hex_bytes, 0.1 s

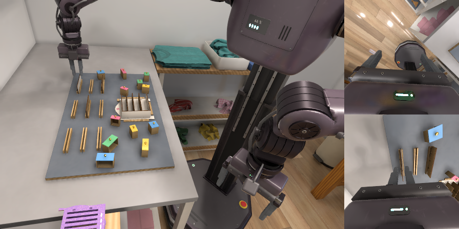R -352 478 832, 1 100 0, 98 0 22, 18. L 235 453 278, 0 100 0, -74 0 68, 110. Base. Camera 564, 9 62 78, 99 -14 0

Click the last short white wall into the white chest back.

8007FF842800800800D5F800800800800800800000800800800
